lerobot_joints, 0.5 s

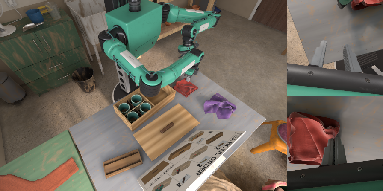R joints 87 13 -95 101 -94 85 78, 498 52 37, 0 0 -100, -18 98 0, 2. L joints 76 47 -76 140 74 -92 55, 408 137 96, 22 -14 -97, -58 -82 -1, 34. Torso joints 500. Base. Camera 772 -667 800, -43 42 -80, 73 69 -3
{"right_j1.pos": 87.1, "right_j2.pos": 12.6, "right_j3.pos": -94.6, "right_j4.pos": 100.9, "right_j5.pos": -94.0, "right_j6.pos": 85.2, "right_j7.pos": 77.9, "right_grip.pos": 2, "left_j1.pos": 76.2, "left_j2.pos": 47.2, "left_j3.pos": -75.6, "left_j4.pos": 140.1, "left_j5.pos": 74.2, "left_j6.pos": -91.9, "left_j7.pos": 54.8, "left_grip.pos": 31, "t1.pos": 499.9, "forward.pos": 0.0, "left.pos": 0.0, "turn_left.pos": 0.0}

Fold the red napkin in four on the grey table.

{"right_j1.pos": 88.9, "right_j2.pos": 14.6, "right_j3.pos": -93.3, "right_j4.pos": 101.4, "right_j5.pos": -92.0, "right_j6.pos": 86.6, "right_j7.pos": 72.7, "right_grip.pos": 0, "left_j1.pos": 76.2, "left_j2.pos": 47.2, "left_j3.pos": -75.6, "left_j4.pos": 140.1, "left_j5.pos": 74.2, "left_j6.pos": -91.8, "left_j7.pos": 54.8, "left_grip.pos": 31, "t1.pos": 499.9, "forward.pos": 0.0, "left.pos": 0.1, "turn_left.pos": 0.0}
